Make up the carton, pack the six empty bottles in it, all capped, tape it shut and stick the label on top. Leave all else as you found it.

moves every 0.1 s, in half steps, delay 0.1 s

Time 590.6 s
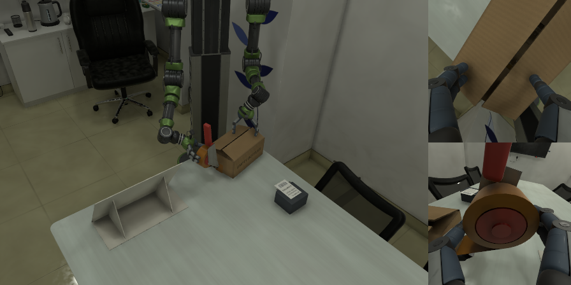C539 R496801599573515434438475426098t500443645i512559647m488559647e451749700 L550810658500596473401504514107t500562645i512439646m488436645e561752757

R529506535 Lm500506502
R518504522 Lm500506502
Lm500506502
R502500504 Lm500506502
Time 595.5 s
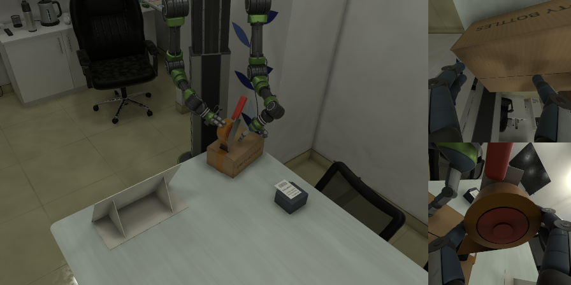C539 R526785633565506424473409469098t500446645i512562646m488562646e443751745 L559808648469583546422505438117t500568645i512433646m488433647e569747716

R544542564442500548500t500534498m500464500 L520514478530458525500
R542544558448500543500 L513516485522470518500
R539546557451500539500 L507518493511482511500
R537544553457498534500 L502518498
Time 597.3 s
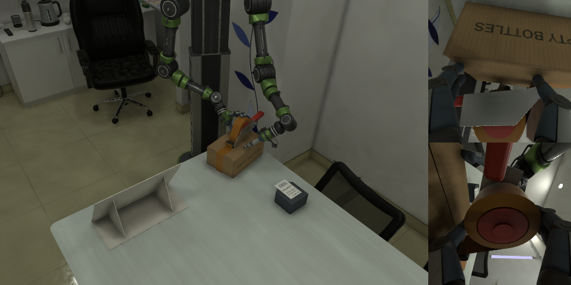C539 R548796660564494424513403519098t500446646i512561646m488561646e439752732 L561811644448570549436506424118t500568646i512433647m488432647e575742707

R581500597
R579502597
R579502597504498498500
R579504597502498500500
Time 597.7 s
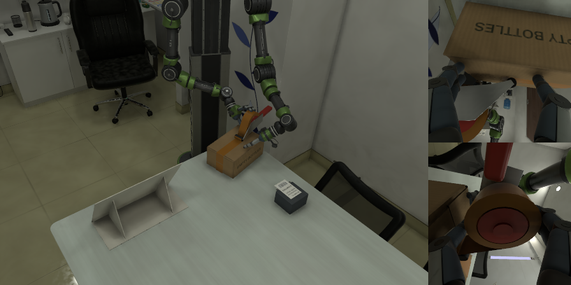C539 R561796676564494423513403519098t500446646i512561646m488561646e447753728 L561811644448570549436506424118t500568646i512433647m488432647e575742707

R575506591500498500500 Li500500499
R570508584498500502500 Lt500502499
R559510569496500502500
R545512554496500504500
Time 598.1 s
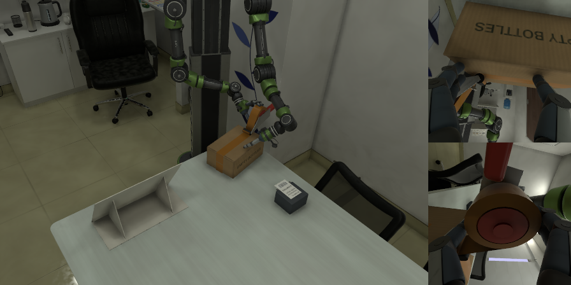C539 R572797688564494424516404521098t500446646i512561646m488561646e460753728 L561811644448570549436506423119t500569646i512433646m488432647e575742707

R532516537496500502500 L498510502
R520520524498500502500
R511528513498500500500
R500532500498500502500 Li500499501
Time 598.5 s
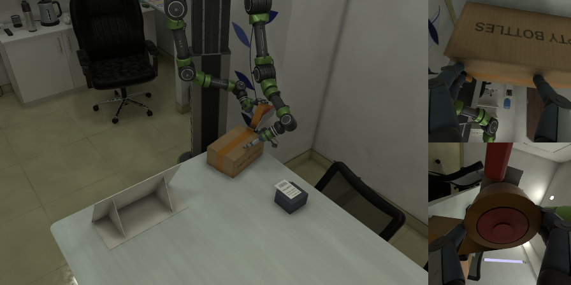C539 R577800695565493424519405525098t500445646i512561646m488561646e467752729 L561811644448570549436506424119t500569645i512433646m488432647e575742707

R495542494498500502500
R491556491498500502500
R493560491
R495556492 Lt500499501
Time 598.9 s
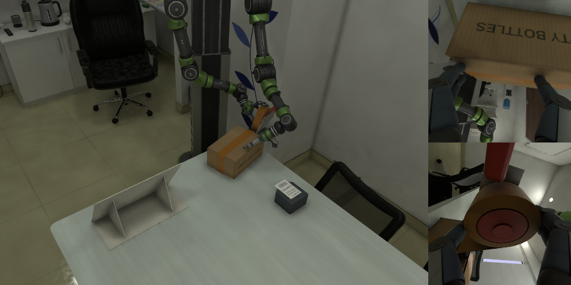C539 R578807695565492425520406527098t500445646i512561646m488561646e472751730 L561811644448570549436507423120t500571645i512435647m488432647e575742707

R495544494 Lt500498501i500497499
R495526494 Li500496499
hold
Lt500497501
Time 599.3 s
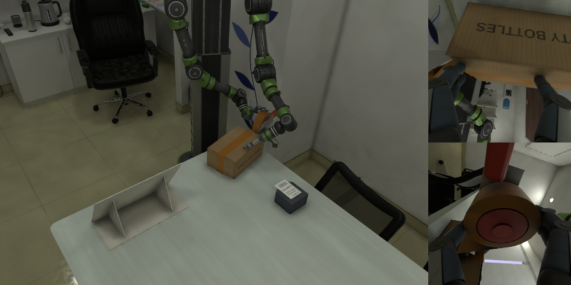C539 R578813695565492425519406527098t500445646i512561646m488561646e476750731 L561811644448570549436506423120t500571645i512434647m488432647e575742707

R493500495498502502500 Lt500497501i500496499
Li500495499
R498498498 Lt500496501
R509494511494502505500
R520484524491502507500
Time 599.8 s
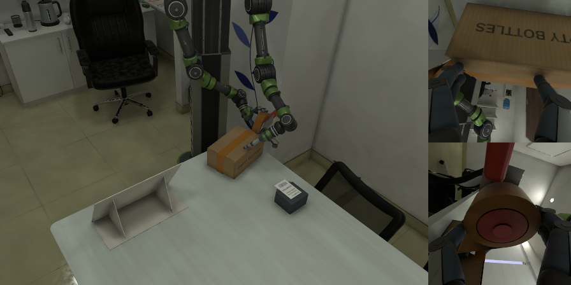C539 R578814695565492425520406527098t500445646i512560646m488560646e477750731 L561811644448570548436506423121t500570645i512431647m488432647e575742707

R523458528487502511500 Lt500496501i500498499
R520434524483502514500 Lt500496501i500499499
R505426508479502516500 Li500500499
R489432491478500518500
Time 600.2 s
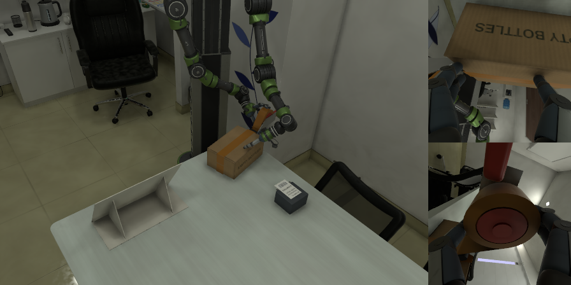C539 R581806699565491425527410534098t500445646i512560646m488560646e478749732 L561811644448570548436506423121t500570645i512431646m488432647e575742707

R476450474481500514500 Lt500495502i500501500
R466464463487500511500
R468472463492500505500
R469474467 L499508506i500502501
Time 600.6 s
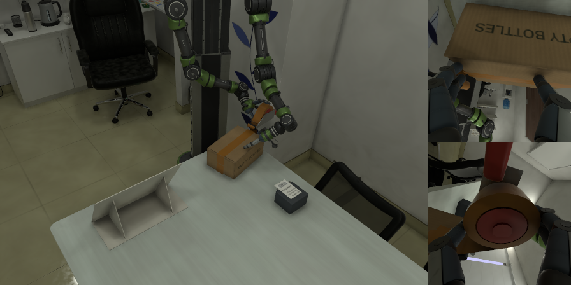C539 R577799694566490426534416542098t500445646i512560646m488560646e470751730 L561811644448571548437505423121t500570645i512431646m488432647e575742708

R466476463500500496500 L498500504502504498500t500494502
R455478450505500493500 L500490502i500503501
R439480429507500491500 L500478500i500503501
R424478413509500491500 L504466496
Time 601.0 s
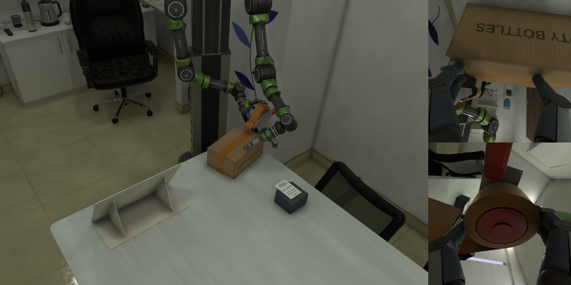C539 R569795684566490425532414540098t500445646i512560646m488560646e461753728 L562810644449570549436506424115t500565647i512433646m488432647e575742708

R413472404509500491500 L513444489t500502499i500500501
R406468398509500491500 L522426480t500504499i500499500
R406462396509500491500 L533410471
R413456404507500491500 L537410468
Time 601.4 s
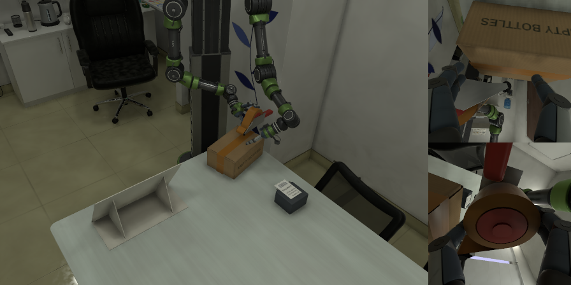C539 R557791670566491425528411536098t500445646i512560646m488560646e444752728 L564800641449571549435506424118t500567646i512432647m488432647e576742707

R440438433 L530434477
R467430467 L517464488
R489442491
R496466500
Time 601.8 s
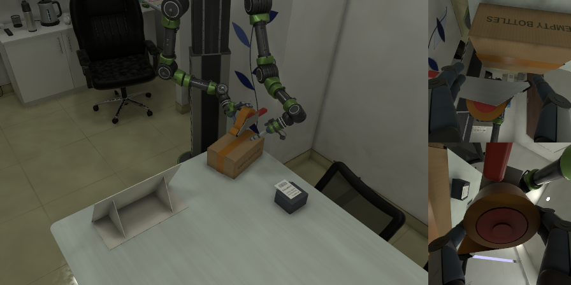C539 R549782661566491425526410534098t500444646i512560646m488560646e436751732 L568792637449571549435507424119t500568646i512432647m488432647e578740704

R498486502500502500500
hold
hold
hold
